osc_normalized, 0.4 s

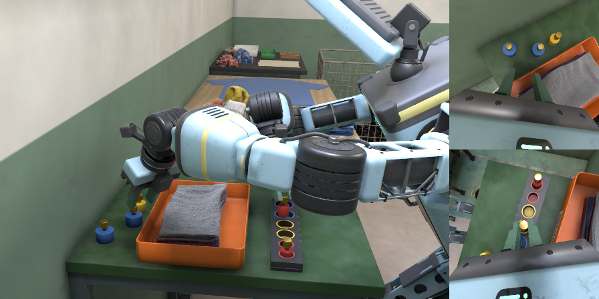R 392 142 97, -27 43 -86, 85 53 0, 16. L 687 255 111, 39 -31 -87, -62 -79 0, 37. Base. Camera 395 1073 530, 13 -93 -33, -99 -15 2

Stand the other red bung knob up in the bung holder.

[-0.045, 0.303, -0.036, 0.005, -0.002, 0.012, 1.00, 0.351, -0.010, -0.048, 0.001, 0.001, 0.380, 0.33, 0.000, 0.000, 0.000]
